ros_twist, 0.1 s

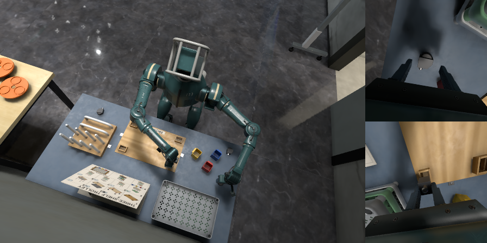R 503 79 735, -1 1 -100, -100 1 1, 27. L 507 453 690, 0 0 -100, 20 -98 0, 70. Base. Camera 763 111 1949, -42 -3 -91, -30 95 10

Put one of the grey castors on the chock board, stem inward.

right_twist: {linear: {x: 0.000, y: 0.007, z: -0.007}, angular: {x: -0.19, y: -0.31, z: 0.00}}
right_gripper: {position: 0.000}
left_twist: {linear: {x: 0.000, y: 0.000, z: 0.000}, angular: {x: 0.00, y: 0.00, z: 0.00}}
left_gripper: {position: 0.070}
cmd_vel: {linear: {x: 0.000, y: 0.000}, angular: {z: 0.00}}
